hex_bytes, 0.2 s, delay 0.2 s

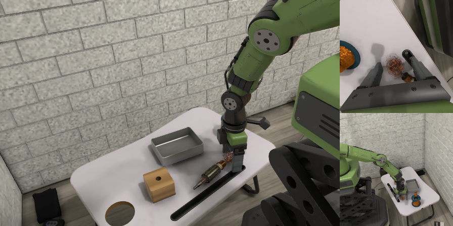R 151 619 647, 0 100 0, 16 0 -99, 78. Camera 900, -4 56 83, 100 7 0

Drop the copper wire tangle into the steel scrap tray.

8007FC7FE800800800913
